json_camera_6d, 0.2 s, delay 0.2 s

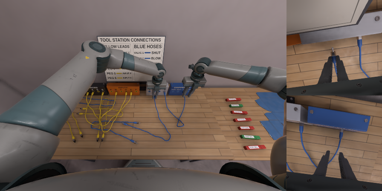R 319 -1 738, 0 61 79, 100 0 0, 30. L 90 12 793, 0 61 79, 100 0 0, 12. Base. Head 0 52. Camera 702, 0 -61 -79
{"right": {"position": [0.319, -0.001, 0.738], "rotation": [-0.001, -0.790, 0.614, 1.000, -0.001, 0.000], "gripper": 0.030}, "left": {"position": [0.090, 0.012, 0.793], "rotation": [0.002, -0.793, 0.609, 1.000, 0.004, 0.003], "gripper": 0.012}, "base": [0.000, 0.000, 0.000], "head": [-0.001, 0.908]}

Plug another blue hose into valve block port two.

{"right": {"position": [0.318, -0.001, 0.738], "rotation": [-0.001, -0.789, 0.614, 1.000, -0.002, 0.000], "gripper": 0.030}, "left": {"position": [0.089, 0.012, 0.801], "rotation": [0.001, -0.799, 0.602, 1.000, 0.003, 0.002], "gripper": 0.000}, "base": [0.000, 0.000, 0.000], "head": [-0.002, 0.908]}
